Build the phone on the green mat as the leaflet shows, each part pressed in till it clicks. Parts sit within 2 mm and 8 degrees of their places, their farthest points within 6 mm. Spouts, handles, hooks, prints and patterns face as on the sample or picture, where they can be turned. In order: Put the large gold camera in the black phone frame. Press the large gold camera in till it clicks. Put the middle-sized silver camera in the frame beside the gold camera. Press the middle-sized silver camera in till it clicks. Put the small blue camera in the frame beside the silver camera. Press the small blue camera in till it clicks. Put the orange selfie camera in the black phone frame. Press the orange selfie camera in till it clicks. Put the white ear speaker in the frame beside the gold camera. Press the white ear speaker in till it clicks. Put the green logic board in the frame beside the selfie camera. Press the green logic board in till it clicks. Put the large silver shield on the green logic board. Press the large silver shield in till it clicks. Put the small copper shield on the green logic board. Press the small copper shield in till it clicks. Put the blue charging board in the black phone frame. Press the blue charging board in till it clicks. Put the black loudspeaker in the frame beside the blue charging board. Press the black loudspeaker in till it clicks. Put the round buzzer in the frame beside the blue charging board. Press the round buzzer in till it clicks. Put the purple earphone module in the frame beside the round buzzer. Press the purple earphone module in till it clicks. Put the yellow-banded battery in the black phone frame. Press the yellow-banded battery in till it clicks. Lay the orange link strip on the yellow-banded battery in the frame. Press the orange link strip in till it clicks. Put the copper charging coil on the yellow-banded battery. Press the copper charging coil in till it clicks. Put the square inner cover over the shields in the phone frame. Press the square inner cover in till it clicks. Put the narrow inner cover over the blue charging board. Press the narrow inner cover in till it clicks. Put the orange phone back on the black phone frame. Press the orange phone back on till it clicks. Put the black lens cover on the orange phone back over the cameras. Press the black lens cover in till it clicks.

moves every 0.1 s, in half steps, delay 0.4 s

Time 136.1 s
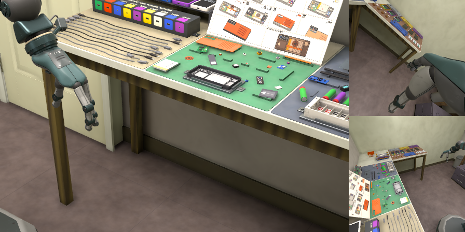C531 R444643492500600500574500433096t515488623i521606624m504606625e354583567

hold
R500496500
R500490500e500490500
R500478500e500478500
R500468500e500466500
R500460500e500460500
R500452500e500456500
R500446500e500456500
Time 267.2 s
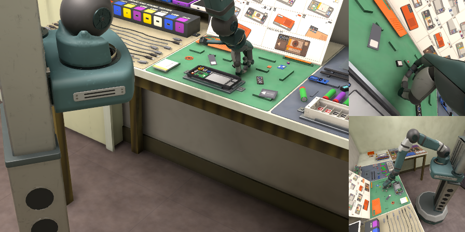C531 R552693639518598492551497586006t518532607i518561608m506544567e501564587

R498502500496484487500t500501500i500499500
Rt500499500i500501500
Rt500496501i500504500
R498502498500500500500t500495500i500505500
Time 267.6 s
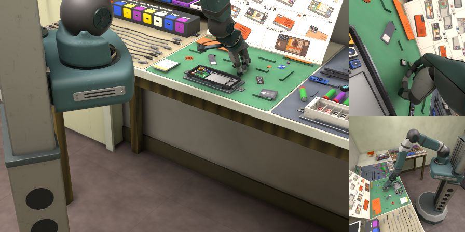C531 R552693639534593490532499595006t518532607i518561608m506544567e500564588

Rt500496501
Rt500497500
hold
hold
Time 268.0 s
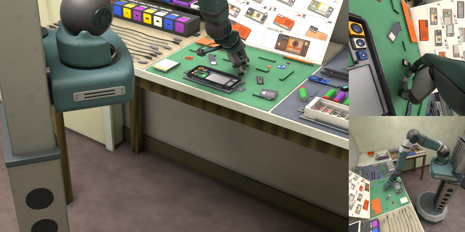C531 R552693639541591490526499597007t517531607i518561608m506544567e500564588

R502500500i499502501
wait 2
Rt500501500
hold
R500492500
R500482500502502502500i500499500m500500507
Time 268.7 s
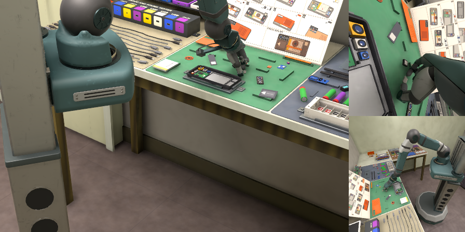C531 R552693639541591490525499597014t517526607i517566608m506544567e500564588

R501474494507510505500t500502499i500499499m500500506
R502474487512518510500t500502500m500500506
R504480485515524514500
R506490485517528515500
R504496487519528517500
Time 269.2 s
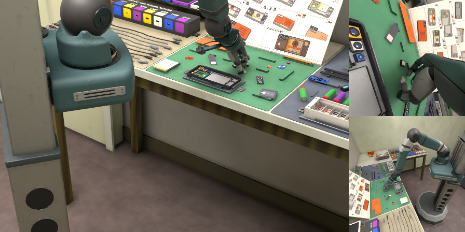C531 R552690639540591491527498596012t518527607i517566608m506543571e499563587

R505498491519528517500
R503500493519526515500
R501500496519526515500
R501500496519526517500
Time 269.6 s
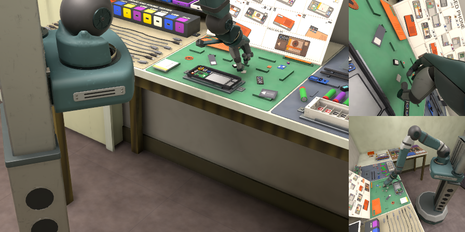C531 R552687637530595495544491589010t518529607i517565608m506543574e499559585

R501500496519528517500
R501502496521526517500
R501502496521526515500
R503500495521526515500
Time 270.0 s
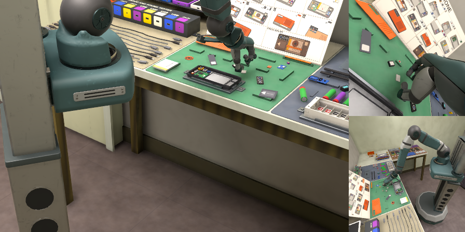C531 R552687636518598504562485577010t518529607i517565608m506543574e500559584

R501500494519526517500
R501500496519526517500
R501502496521526517500
R501502496521526515500
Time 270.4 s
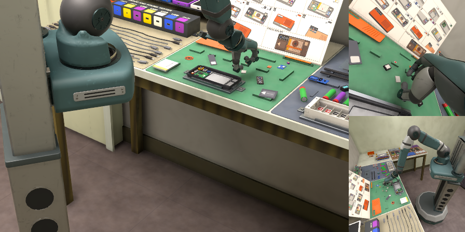C531 R552687636509598516577483561010t518529607i517565608m506543574e501560583

R501502496521524515500
R501500496521524515500
R499502494521526517500
R499502494521526517500
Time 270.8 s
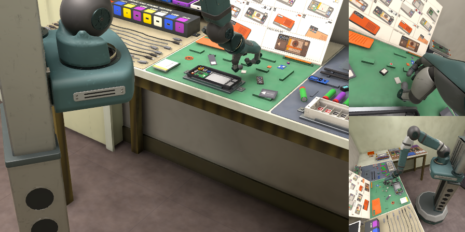C531 R551687635502596530589485543010t518529607i517565608m506543574e502560582

R501502494521524517500
R503506491521524515500
R502510487519522515500
R500508490512514510500
